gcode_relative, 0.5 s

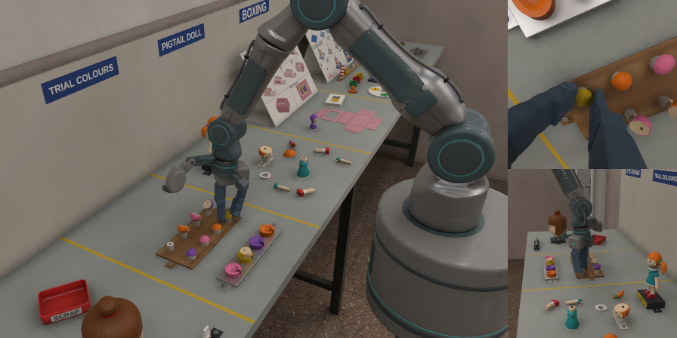R 557 79 30, 6 6 -100, 67 74 9, 21. Base. Camera 51 932 760, 37 -77 -51, -90 -43 -1

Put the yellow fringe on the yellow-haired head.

G91 G1 X-4.7 Y7.7 Z20.3 A-0.1 B-0.1 C2.3 S17.9
